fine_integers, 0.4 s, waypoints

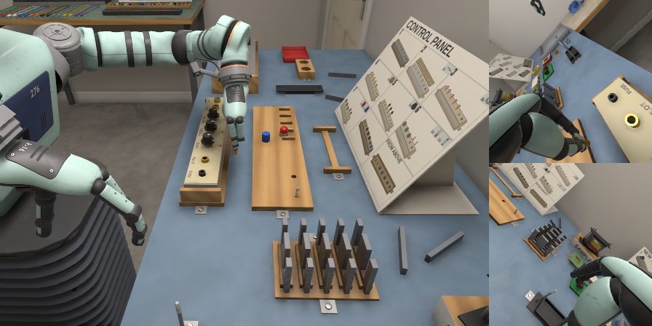R 397 -331 196, -1 0 -100, 100 0 -1, 81, tips 13 -10 103, 18 89 104, 3 90 105. L 531 7 86, 2 0 -100, -16 99 0, 0, tips 13 -31 105, 13 -49 106, 5 -37 56. Base. Camera 563 -573 457, -2 81 -59, 100 1 -1
39699,-33062,19585,-22185,-22152,22,8060,1261,-1034,10330,1782,8898,10428,339,8962,10528,53103,740,8621,-2507,31127,-14,0,1270,-3135,10508,1314,-4942,10562,535,-3690,5625,0,0,0

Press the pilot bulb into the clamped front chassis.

39698,-33072,19579,-22199,-22157,43,8060,1258,-1031,10331,1785,8896,10429,337,8961,10529,46796,851,7929,-2443,31312,-8,0,1361,-3898,10293,1413,-4265,10346,530,-3683,5604,3,2,1
